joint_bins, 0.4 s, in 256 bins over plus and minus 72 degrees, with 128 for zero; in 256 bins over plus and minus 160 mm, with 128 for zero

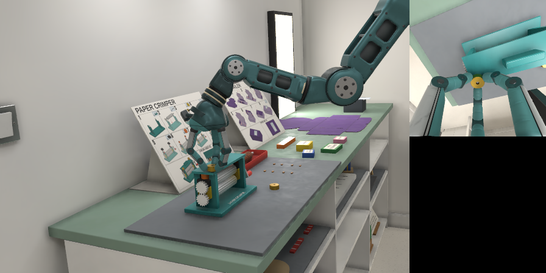R joints -2 30 81 10 -72 167, 606 37 997, 0 1 -100, -96 -27 0, 23, tips 0 -20 152, 17 10 151, -17 10 151. Torso joints 812. Base. Camera 560 1089 1277, 6 -98 -19, -100 -4 -7

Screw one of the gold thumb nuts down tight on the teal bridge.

135 135 115 166 111 65 46 128 125 129 131 131 129 125 130 129 128 128 128 128
